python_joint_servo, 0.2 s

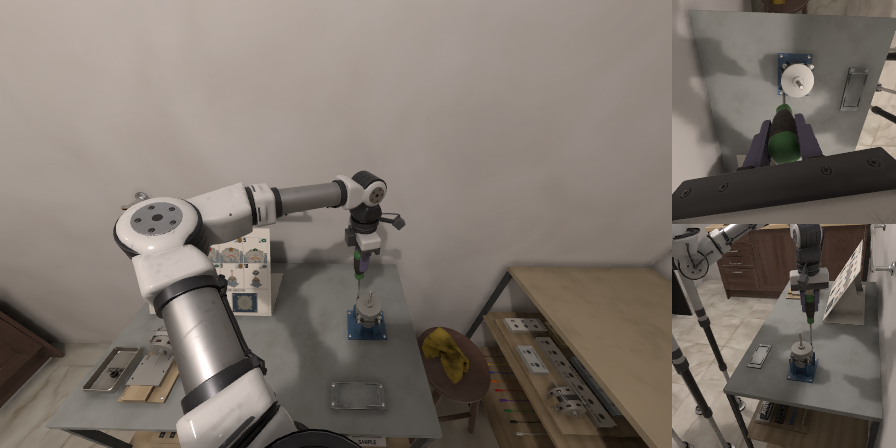R joints -32 111 90 108 69 84 -165, 667 -189 261, -1 0 -100, -100 -1 1, 29. Torso joints 659. Base. Camera 255 -20 707, 79 -19 -58, -23 -97 0
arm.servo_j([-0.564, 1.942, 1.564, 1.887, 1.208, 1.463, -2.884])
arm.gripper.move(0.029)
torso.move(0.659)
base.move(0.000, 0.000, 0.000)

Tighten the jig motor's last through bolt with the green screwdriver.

arm.servo_j([-0.564, 1.941, 1.567, 1.891, 1.213, 1.458, -2.885])
arm.gripper.move(0.000)
